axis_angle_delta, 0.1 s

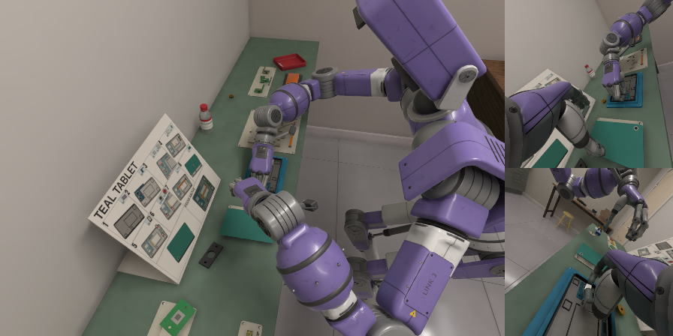R 496 37 12, 0 21 -98, -1 98 21, 4, tips 18 33 107, 18 58 108, 7 45 63, -10 43 56. L 496 196 123, 15 -20 -97, -62 75 -25, 83, tips 15 2 125, 21 -95 126, 4 -96 125, -12 -96 122. Base. Camera 385 618 714, 17 -67 -72, -97 -22 -2

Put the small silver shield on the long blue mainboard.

right position: 0.0 0.0 -0.1; rotation: -0.04 0.90 0.43 2.4; gripper: 0.0; thumb: 0.0 0.3 -0.2; index: 0.1 -0.5 -0.2; middle: 0.0 -0.1 0.1; ring: 0.0 0.0 0.0
left position: 0.0 0.0 0.0; gripper: 8.3; thumb: 0.0 -0.1 0.0; index: 0.0 0.0 0.0; middle: 0.0 0.0 0.0; ring: 0.0 0.0 0.0
